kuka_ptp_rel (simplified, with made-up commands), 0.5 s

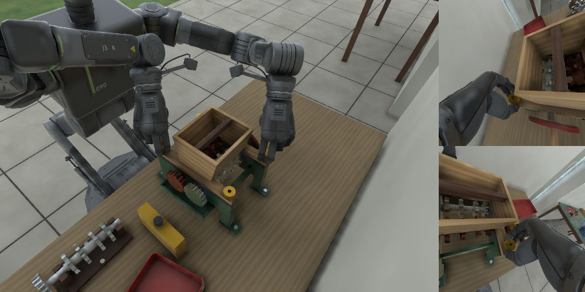R joints 142 15 -111 122 97 -92 139, 403 -73 942, 0 0 -100, 74 -67 0, 19, tips 15 30 124, 23 64 125, 6 63 124, -10 42 56, -22 42 51. L joints 91 26 -57 78 80 -80 -9, 612 71 943, 0 0 -100, -56 83 0, 18, tips 15 -31 124, 24 -65 126, 5 -63 125, -10 -43 56, -22 -41 51. Torso joints 176. Base. Camera 781 -344 1455, -39 53 -76, 78 62 3

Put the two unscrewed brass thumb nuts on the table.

R: PTP_REL {A1 2.43, A2 14.97, A3 2.85, A4 11.14, A5 -9.67, A6 8.80, A7 -25.62}
R: GRIP(4.0)
L: PTP_REL {A1 2.20, A2 1.10, A3 1.93, A4 -5.89, A5 3.37, A6 -2.74, A7 -7.72}
L: GRIP(3.3)
SET_torso({t1 -1.3})
